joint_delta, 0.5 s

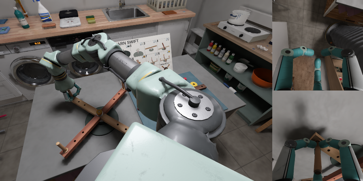R joints 87 30 -114 54 -99 83 -11, 614 -308 57, -5 1 -100, -99 -13 5, 7, tips 0 -12 131, 11 6 131, -10 5 131. L joints 120 65 -105 123 -111 114 -69, 381 319 295, 0 0 -100, 3 -100 0, 22, tips 0 19 133, 17 -10 133, -16 -9 133. Torso joints 448. Base. Head -61 47. Camera 65 -68 633, 33 -59 -73, -87 -49 0

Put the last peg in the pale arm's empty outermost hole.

R518526499563483474472493t500508494i489493491m511494492 L501500500501500500500501t500501500i500500500m500499500 B500500500
